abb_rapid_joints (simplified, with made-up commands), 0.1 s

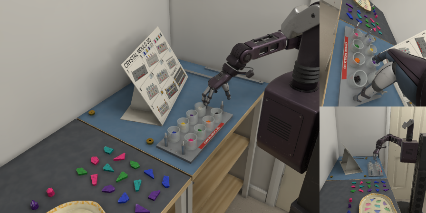R joints 100 52 -100 128 90 -48 6, 394 -52 106, 0 0 -100, 33 94 0, 81, tips 13 -11 103, 20 89 104, 5 89 105, -8 34 55, -18 33 50. Torso joints 614. Base. Camera -277 675 759, 68 -46 -57, -59 -80 -6
MoveAbsJ [100.2,52.4,-100.3,128.3,89.6,-47.7,6.2], v10, fine, tool0;
g_MoveTo 80.6;
Set_thumb [12.5,-10.8,103.1];
Set_index [19.8,88.8,104.4];
Set_middle [5.3,89.3,105.1];
Set_ring [-8.2,33.7,55.1];
Set_little [-17.6,33.1,49.9];
Set_torso [614.2];
Set_base [0.0,0.0,0.0];

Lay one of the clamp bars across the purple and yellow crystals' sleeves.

MoveAbsJ [100.5,54.1,-100.4,128.5,87.7,-48.1,9.6], v80, fine, tool0;
g_MoveTo 76.9;
Set_thumb [12.5,1.2,104.1];
Set_index [19.8,82.8,105.4];
Set_middle [5.3,81.3,105.1];
Set_ring [-8.2,33.8,55.8];
Set_little [-17.3,33.1,50.0];
